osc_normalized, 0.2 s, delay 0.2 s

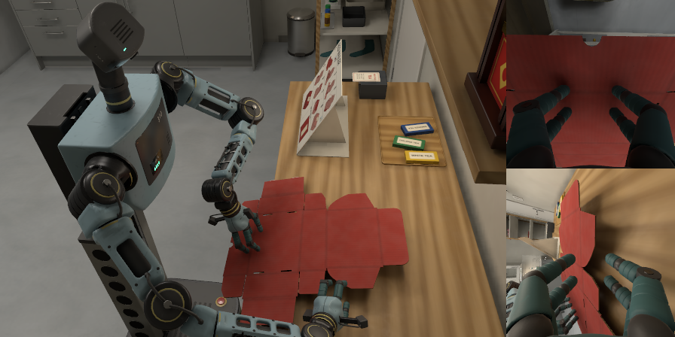R 592 -205 79, 23 85 -47, 15 -51 -85, 40, tips 19 -28 131, 19 28 131, -19 28 131, -19 -28 131. L 340 2 14, 38 1 -93, -2 100 0, 57, tips 19 37 131, 19 -37 131, -19 -36 131, -19 37 131. Base. Camera 549 -808 1033, -17 73 -66, 98 16 -8

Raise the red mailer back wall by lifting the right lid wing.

[0.072, 0.094, -0.123, 0.029, 0.091, -0.068, 0.28, 0.000, 0.000, 0.000, 0.000, 0.000, 0.000, 0.000, 0.000, 0.000, 0.000, 0.000, 0.000, 0.000, 0.000, 0.000, 0.000, 0.000, 0.000, -0.04, 0.000, 0.000, 0.000, 0.000, 0.000, 0.000, 0.000, 0.000, 0.000, 0.000, 0.000, 0.000, 0.000, 0.000, 0.000]
